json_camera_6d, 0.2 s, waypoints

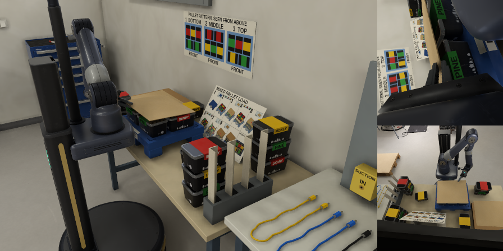R -324 -114 1708, 94 33 8, -34 92 18, 10. Base. Camera 841, -2 -90 -44
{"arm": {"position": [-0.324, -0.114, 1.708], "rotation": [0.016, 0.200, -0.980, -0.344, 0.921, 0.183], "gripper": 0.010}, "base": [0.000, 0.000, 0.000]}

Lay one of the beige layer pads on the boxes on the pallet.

{"arm": {"position": [-0.325, -0.118, 1.705], "rotation": [0.023, 0.191, -0.981, -0.364, 0.916, 0.169], "gripper": 0.026}, "base": [0.000, -0.001, 0.000]}
